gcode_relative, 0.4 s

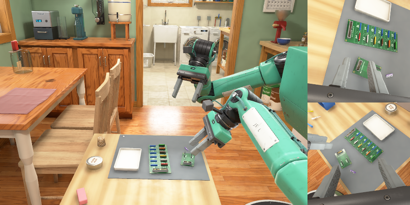R 553 -35 192, 37 57 -74, 84 -54 1, 70. L 532 135 85, 61 -13 -78, 2 -98 19, 32. Camera 662 802 498, 0 -93 -37, -100 -1 2

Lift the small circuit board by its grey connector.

T2 G91 G1 X0.1 Y-1.0 Z-7.1 A8.0 B-0.7 C-10.7 S31.9
